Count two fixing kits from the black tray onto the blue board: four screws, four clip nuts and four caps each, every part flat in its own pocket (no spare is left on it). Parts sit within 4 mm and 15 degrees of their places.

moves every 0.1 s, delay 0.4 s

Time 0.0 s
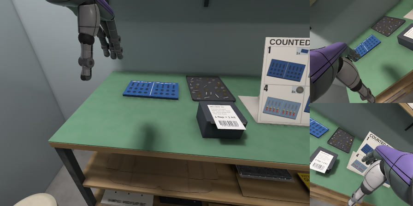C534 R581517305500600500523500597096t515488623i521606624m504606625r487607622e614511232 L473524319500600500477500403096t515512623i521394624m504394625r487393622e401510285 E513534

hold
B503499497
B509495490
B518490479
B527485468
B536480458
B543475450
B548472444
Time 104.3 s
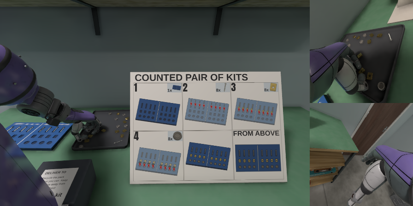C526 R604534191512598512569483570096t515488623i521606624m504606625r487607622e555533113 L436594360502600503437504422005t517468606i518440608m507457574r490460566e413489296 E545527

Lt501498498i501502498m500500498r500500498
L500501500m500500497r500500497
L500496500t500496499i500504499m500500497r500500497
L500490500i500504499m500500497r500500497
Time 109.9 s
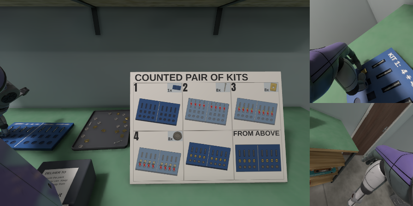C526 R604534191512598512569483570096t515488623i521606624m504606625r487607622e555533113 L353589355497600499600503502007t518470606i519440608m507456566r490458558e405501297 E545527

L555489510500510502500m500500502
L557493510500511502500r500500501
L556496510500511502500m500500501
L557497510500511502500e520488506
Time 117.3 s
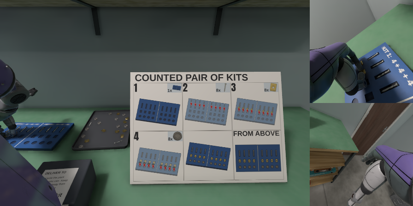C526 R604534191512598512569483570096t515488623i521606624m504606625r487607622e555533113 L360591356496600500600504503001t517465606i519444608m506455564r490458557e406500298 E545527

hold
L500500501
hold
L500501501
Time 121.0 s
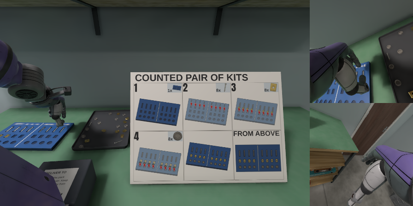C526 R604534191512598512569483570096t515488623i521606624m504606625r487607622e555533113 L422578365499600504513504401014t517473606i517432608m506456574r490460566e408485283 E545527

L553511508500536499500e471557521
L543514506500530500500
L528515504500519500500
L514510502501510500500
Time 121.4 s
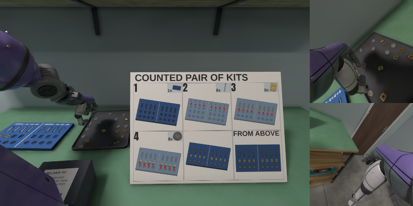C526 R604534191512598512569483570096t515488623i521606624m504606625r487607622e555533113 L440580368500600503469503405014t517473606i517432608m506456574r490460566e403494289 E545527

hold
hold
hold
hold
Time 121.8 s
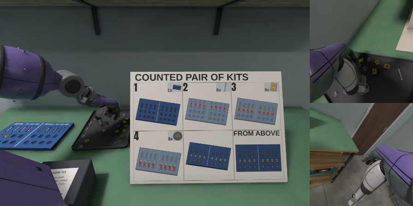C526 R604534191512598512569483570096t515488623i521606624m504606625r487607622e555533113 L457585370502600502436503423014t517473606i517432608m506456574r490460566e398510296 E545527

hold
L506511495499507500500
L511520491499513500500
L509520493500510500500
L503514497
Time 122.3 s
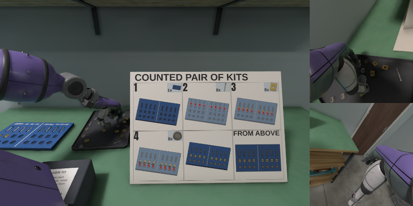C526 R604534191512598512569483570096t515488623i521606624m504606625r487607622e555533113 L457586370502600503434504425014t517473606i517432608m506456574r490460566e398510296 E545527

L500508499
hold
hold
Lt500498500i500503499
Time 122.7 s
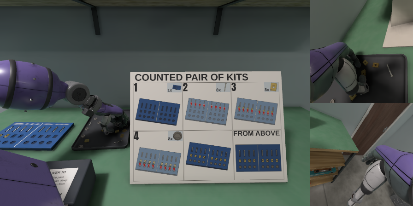C526 R604534191512598512569483570096t515488623i521606624m504606625r487607622e555533113 L460593367502600502426503433014t517473606i517432608m506456574r490460566e398515298 E545527

Lt500496500i501505500
L500501500t500496500i501505500
Li501505500
Lt500498500i500505500
Lt500498500i500505500
Lt500497500i500505500
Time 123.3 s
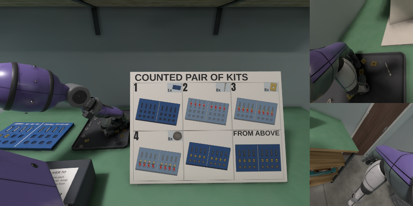C526 R604534191512598512569483570096t515488623i521606624m504606625r487607622e555533113 L460594367502600502426503433010t518471606i518436608m506456574r490460566e398515299 E545527

Lt500499500i500501500
Lt500499499i500502498m500500499
Lt501497498i501504497m500500497r500500497
L500500500i501504498
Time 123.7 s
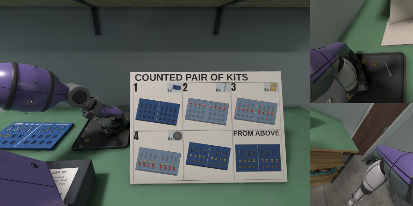C526 R604534191512598512569483570096t515488623i521606624m504606625r487607622e555533113 L460594367502600503426503433005t517469606i518441608m506456574r490460566e398515299 E545527

L500496500t500497499i501505498m500500497r500500497
L500491500t499499500i501504499m500500497r500500497
L500485501m500500497
L500484500t499499499m500500497r500499498
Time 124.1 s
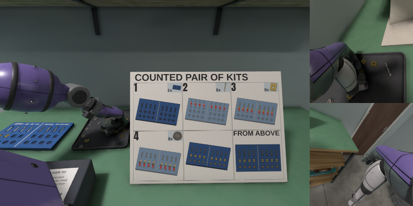C526 R604534191512598512569483570096t515488623i521606624m504606625r487607622e555533113 L460594367502600502426503433004t518468606i518440608m506456572r490460563e398516299 E545527

L500489500
hold
hold
hold
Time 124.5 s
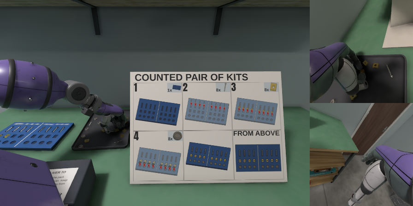C526 R604534191512598512569483570096t515488623i521606624m504606625r487607622e555533113 L460588367502600503426503433004t518468607i519441608m506456568r490459560e397514297 E545527

L493492499499498499500
L482485498499496499500
L466483497500492500500
L452485495500488500500
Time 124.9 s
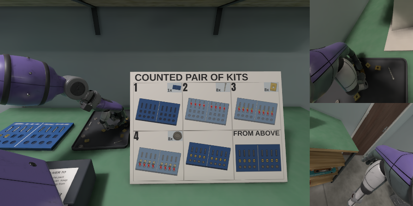C526 R604534191512598512569483570096t515488623i521606624m504606625r487607622e555533113 L460587367502600502426503433004t518468606i519441608m506456567r490459560e397514297 E545527

L443488494500486500500
L442492494500485500500r500500499
L443495494500485501500t500498499
L442497494499485501500i500504498
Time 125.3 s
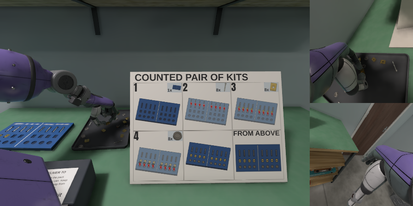C526 R604534191512598512569483570096t515488623i521606624m504606625r487607622e555533113 L446581366503600502434504425004t518468606i519441608m506456567r490459560e393509287 E545527

L441498493499486500500m500500499
L442499494500486500500
L441500494500485501500t500498498r500499499
L442502494500485501500
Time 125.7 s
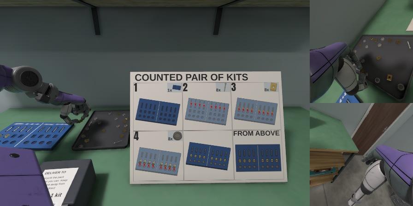C526 R604534191512598512569483570096t515488623i521606624m504606625r487607622e555533113 L421578363502600503453503412003t518467607i519441608m506456567r490459559e389507274 E545527

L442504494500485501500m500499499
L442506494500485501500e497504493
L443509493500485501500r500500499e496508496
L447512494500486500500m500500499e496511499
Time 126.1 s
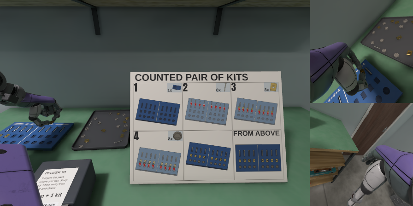C526 R604534191512598512569483570096t515488623i521606624m504606625r487607622e555533113 L393579360502600503475504403004t518467607i518441608m506456566r490458558e386509266 E545527

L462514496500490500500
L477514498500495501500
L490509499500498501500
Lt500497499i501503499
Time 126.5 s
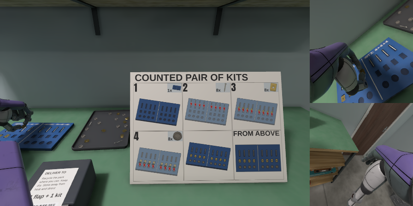C526 R604534191512598512569483570096t515488623i521606624m504606625r487607622e555533113 L370583357501600503496503400004t518467607i518441608m506455565r490458557e384513264 E545527

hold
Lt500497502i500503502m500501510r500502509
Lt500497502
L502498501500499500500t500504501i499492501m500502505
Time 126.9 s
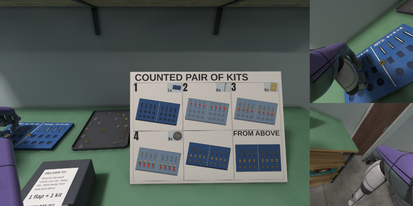C526 R604534191512598512569483570096t515488623i521606624m504606625r487607622e555533113 L366586357501600503499503400000t518464605i519446606m506455564r490458557e384516264 E545527

L510493501500497501500t500509502i499488500m500500502
L518490501500495501500i499489500
L523492502500495500500t500504500i499495500
L522497502500495500500
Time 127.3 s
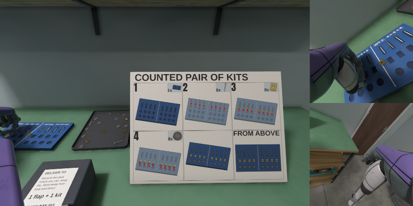C526 R604534191512598512569483570096t515488623i521606624m504606625r487607622e555533113 L367585357500600503500503400000t518464606i519443608m506457573r490460566e384515264 E545527

L513500502
L504500500
hold
hold
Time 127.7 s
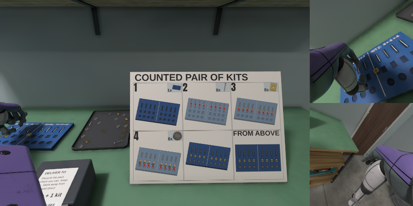C526 R604534191512598512569483570096t515488623i521606624m504606625r487607622e555533113 L375583358499600503507503400009t518470607i518436608m506457574r490460566e388504267 E545527

L507511501
L513521501
L511522500
L503514500
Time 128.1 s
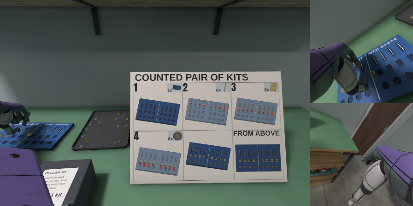C526 R604534191512598512569483570096t515488623i521606624m504606625r487607622e555533113 L376583358499600503507503400009t518470607i518436608m506457574r490460566e389503267 E545527

L500507500
hold
hold
L500501500t500495500i501505500
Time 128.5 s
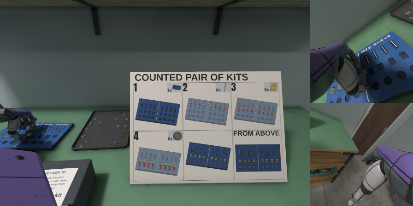C526 R604534191512598512569483570096t515488623i521606624m504606625r487607622e555533113 L379591358499600503507503400009t518470607i518436608m506457574r490460566e390503271 E545527

hold
Li501505500
Li500505500
Li500505500
Lt499499500i500505500
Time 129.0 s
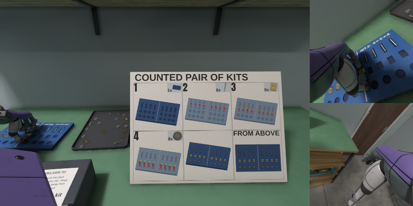C526 R604534191512598512569483570096t515488623i521606624m504606625r487607622e555533113 L379591358499600503507503400005t518468606i518438608m506457574r490460566e390503271 E545527

Lt500501499i500501499
Lt500498498i500502498m500500498r500500497
L500498500m500500497
L500493500t501496499i501504499m500500497r500500497
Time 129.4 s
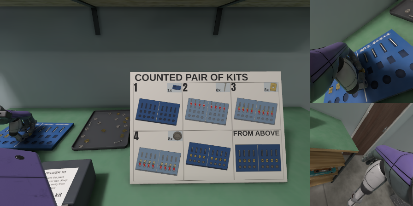C526 R604534191512598512569483570096t515488623i521606624m504606625r487607622e555533113 L379591358499600503507503400000t518466607i518444608m507457574r490460566e390503271 E545527

L500488500500500499500m500500497r500500497
L500484500m500500497r500500497
L500486500t500495498i500504498m500500497r500500497
L500493500
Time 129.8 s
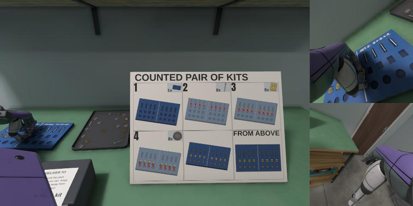C526 R604534191512598512569483570096t515488623i521606624m504606625r487607622e555533113 L379590358499600503507503400000t518466606i519444608m507457572r490460564e390503271 E545527

Lm500500497r500499498
hold
L500500500
L499499500500497500500m500499499r500499499
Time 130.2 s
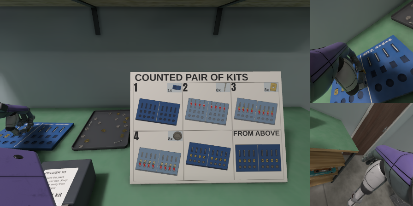C526 R604534191512598512569483570096t515488623i521606624m504606625r487607622e555533113 L380585358500600503507503400000t518466606i519444608m507457568r490460560e390502268 E545527

L497498499500490500500
L495498499500483501500
L493498499500477501500
L492498499500473500500
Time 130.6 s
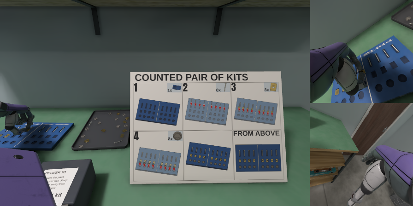C526 R604534191512598512569483570096t515488623i521606624m504606625r487607622e555533113 L379585358500600503508503400000t518466606i519444608m507457565r490459558e391501269 E545527

L492499499501472500500
L491500499501471500500
L491501499500468500500
L490500499499467500500
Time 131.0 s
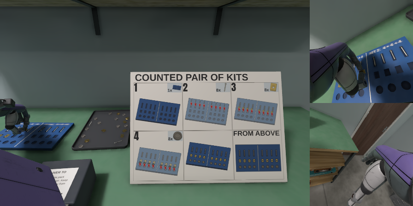C526 R604534191512598512569483570096t515488623i521606624m504606625r487607622e555533113 L377584358499600503540503408001t518466606i519444608m507456565r490458558e407486283 E545527

L489500499499465501500e542511537
L490501498500466501500e529513528
L489502498500465501500e516514520
L490503498500465500500e502514513
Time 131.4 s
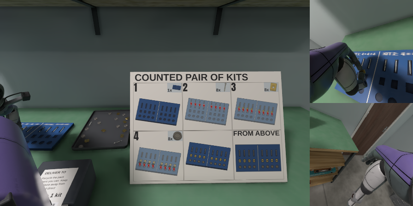C526 R604534191512598512569483570096t515488623i521606624m504606625r487607622e555533113 L373584357498600502577503437001t518466606i519444608m507456565r490458558e429484303 E545527

L492503499500471500500e494512507
L494503500500480500500e492509504
L496503500500489500500e493506502
L499502500500496500500
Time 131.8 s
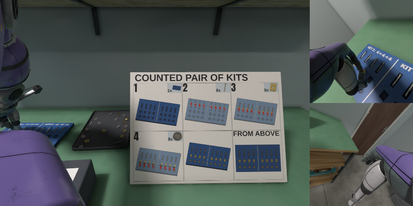C526 R604534191512598512569483570096t515488623i521606624m504606625r487607622e555533113 L368585356497600500599503483001t517466606i519444608m507456565r490458558e436490312 E545527

hold
hold
L499506500e497503501
L499512499e494506502
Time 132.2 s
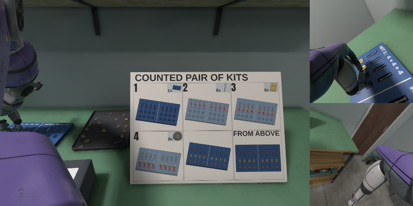C526 R604534191512598512569483570096t515488623i521606624m504606625r487607622e555533113 L366586356497600500600503503001t517466606i519444608m507456565r490458558e433493313 E545527

L500513500e495506502
L500509500e498505502
Le500502502
hold
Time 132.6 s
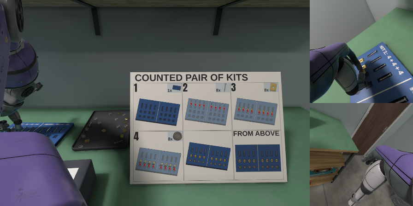C526 R604534191512598512569483570096t515488623i521606624m504606625r487607622e555533113 L366589356497600500600503503001t517466606i519444608m507456565r490458558e432494313 E545527

L500500500
hold
Lt501497499
Lt500499500i500501500
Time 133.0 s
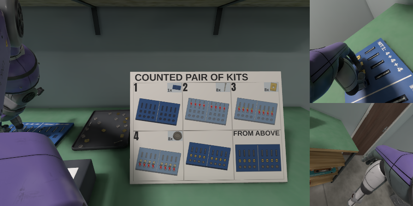C526 R604534191512598512569483570096t515488623i521606624m504606625r487607622e555533113 L366591356497600500600503503001t517466606i519444608m507456565r490458558e432495314 E545527

Lt500501500i500499500
Lt500501500i500498500
Lt500502500i500497500
Lt500507500i499492500m500501504r500501503
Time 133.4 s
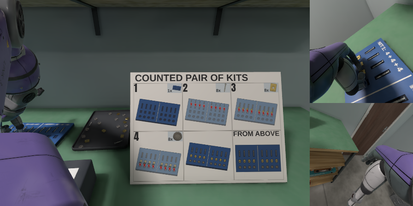C526 R604534191512598512569483570096t515488623i521606624m504606625r487607622e555533113 L366591356497600500600503503001t518466607i519444608m507456565r490458558e432495314 E545527

Lt500508501i499490499m500500506r500501505
Lt500505500m500500506r500501506
Lm500500505r500501505
hold
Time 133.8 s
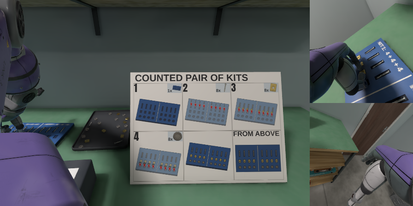C526 R604534191512598512569483570096t515488623i521606624m504606625r487607622e555533113 L366591356497600500600503503003t518467607i519442608m507456565r490458558e432495314 E545527

Lm500500502
Lr500500501
L500499500
L500495500
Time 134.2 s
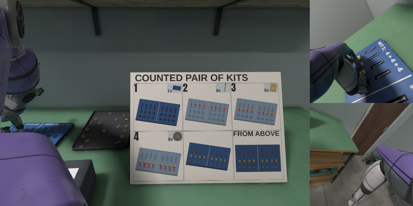C526 R604534191512598512569483570096t515488623i521606624m504606625r487607622e555533113 L366591356497600500600503503014t518474607i518433607m507456572r490460565e432495314 E545527

L501491501
L506487508500501500500
L513484517500504501500
L525484531500507501500
L537487541500510500500
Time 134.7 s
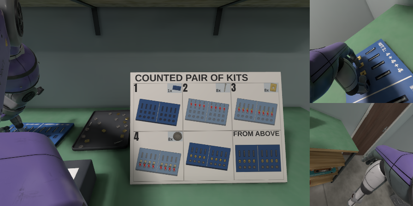C526 R604534191512598512569483570096t515488623i521606624m504606625r487607622e555533113 L366589356497600500600503503014t518474607i518433607m507456574r490460566e432494313 E545527

L546490543500513499500e510499502
L550492538500514499500e509498501
L555494530500515500500e506495498
L560496522500515500500e500492494
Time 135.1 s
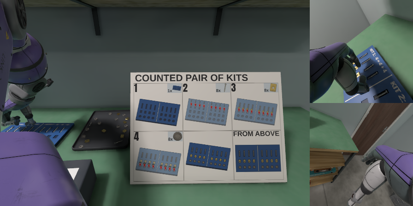C526 R604534191512598512569483570096t515488623i521606624m504606625r487607622e555533113 L379582371496600500599504490014t518474607i518433607m507456574r490460566e436492314 E545527

L563499509500516500500e496489490
L562501497500516499500e492488487
L561503485500515499500e488489485
L560505476500514499500e482493486
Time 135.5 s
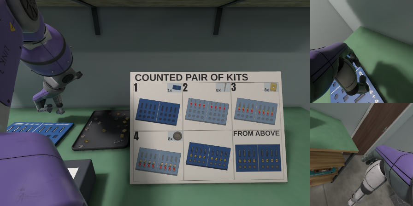C526 R604534191512598512569483570096t515488623i521606624m504606625r487607622e555533113 L403580382496600501595504469014t518474607i518433607m507456574r490460566e438490313 E545527

L555508469500513499500e476500489
L551510466499512499500e472508493
L536512473499509499500e477513499
L521512482500505500500e484514503
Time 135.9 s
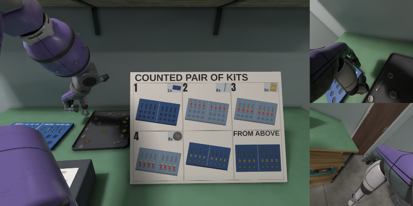C526 R604534191512598512569483570096t515488623i521606624m504606625r487607622e555533113 L426581377496600502587504451014t518474607i518433607m507456574r490460566e434486307 E545527

L510509491
L503504497499501499500
hold
hold
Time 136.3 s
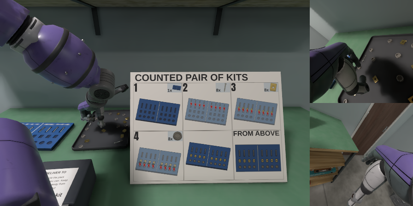C526 R604534191512598512569483570096t515488623i521606624m504606625r487607622e555533113 L443585365496600503579505439014t518474607i518433607m507456574r490460566e425490306 E545527

hold
hold
L504511506500492500500t500499500
L508521511500485500500
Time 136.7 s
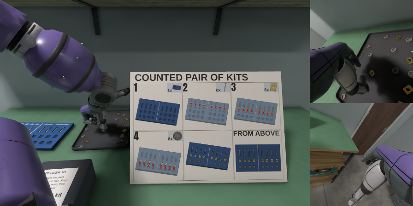C526 R604534191512598512569483570096t515488623i521606624m504606625r487607622e555533113 L443586365497600502579503439014t518474607i518433607m507456574r490460566e424490306 E545527

L506522509500488500500
L502514503500496500500
L500507499
hold
Li500501500
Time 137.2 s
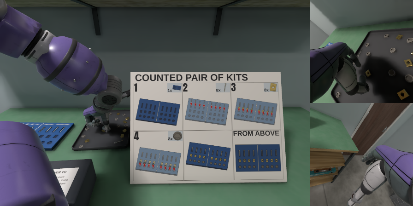C526 R604534191512598512569483570096t515488623i521606624m504606625r487607622e555533113 L445591367497600502586504450013t518473607i518433607m507456574r490460566e428497313 E545527

Lt499501500
Lt500499500i500502500
Lt499496500i500504500
Li500504501
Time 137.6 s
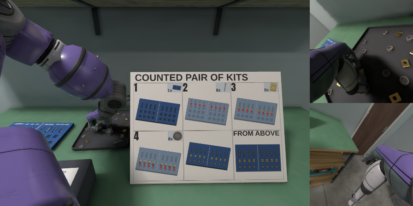C526 R604534191512598512569483570096t515488623i521606624m504606625r487607622e555533113 L446594368497600502587503451012t518472606i518433607m507456574r490460566e428498314 E545527

Lt500496500i501504500
Li500505500
Lt500498500
Lt500498500i500505500
Lt500497500i500502500
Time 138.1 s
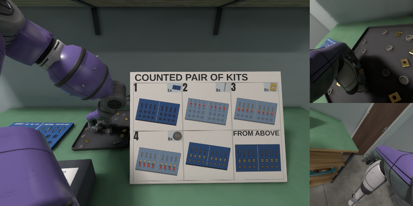C526 R604534191512598512569483570096t515488623i521606624m504606625r487607622e555533113 L446594368497600502587503451006t517469606i518438608m507456574r490460566e428498314 E545527

Lt500500499i500501499
Lt501498498i501503498m500500497r500500497
L500500500
L500496500t501497499i501504499m500500497r500500497
L500491501t500498499m500500497r500500497
L500485500m500500497r500500497
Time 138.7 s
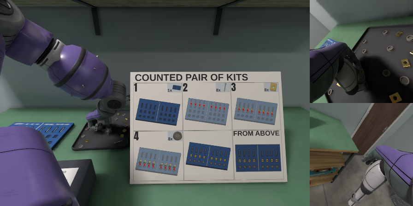C526 R604534191512598512569483570096t515488623i521606624m504606625r487607622e555533113 L446594368497600502587503451004t517468606i518440608m507456574r490460566e428498314 E545527

L500483500m500500497r500500497
L500489500
Lm500500497r500499498
hold
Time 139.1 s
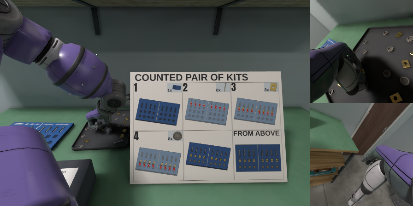C526 R604534191512598512569483570096t515488623i521606624m504606625r487607622e555533113 L446591368497600502587503451003t518467606i519441608m507456569r490460562e428496313 E545527

hold
L493493507500503500500t499498499m500499499r500499499
L483487514500506500500
L469486523500511500500e483497487
